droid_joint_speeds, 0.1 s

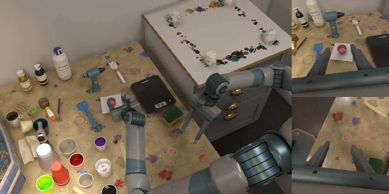R joints 57 4 -74 105 66 -83 166, 432 197 144, -12 43 -89, 96 26 0, 66. L joints 21 46 -25 100 19 -46 -145, 747 420 127, 86 0 -51, 0 -100 -1, 62. Torso joints 733. Camera -186 712 1391, 56 -27 -79, -45 -89 -1

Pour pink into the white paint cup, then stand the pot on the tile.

done
